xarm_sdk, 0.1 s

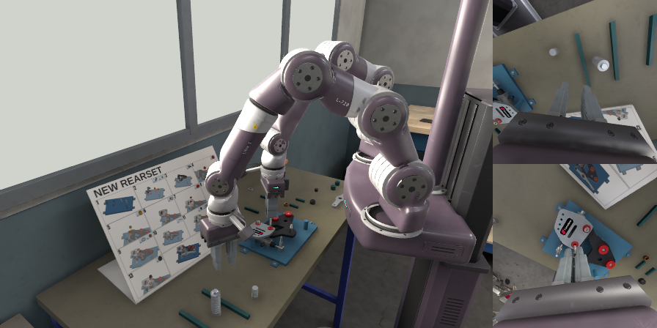R 358 49 116, 0 0 -100, 40 -92 0, 8. L 432 277 101, 0 0 -100, 73 68 0, 27. Base. Camera 228 864 623, 23 -89 -39, -97 -25 0
right.set_servo_cartesian([358.0, 49.0, 116.3, -179.9, -0.2, 23.6])
right.set_gripper_position(76)
left.set_servo_cartesian([432.4, 277.1, 100.8, -179.8, 0.2, 133.1])
left.set_gripper_position(240)
base.move(0.0, 0.0, 0.0)

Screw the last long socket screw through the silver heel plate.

right.set_servo_cartesian([358.0, 49.9, 113.5, -179.9, -0.2, 23.6])
right.set_gripper_position(0)
left.set_servo_cartesian([432.5, 277.3, 100.7, -179.8, 0.1, 133.1])
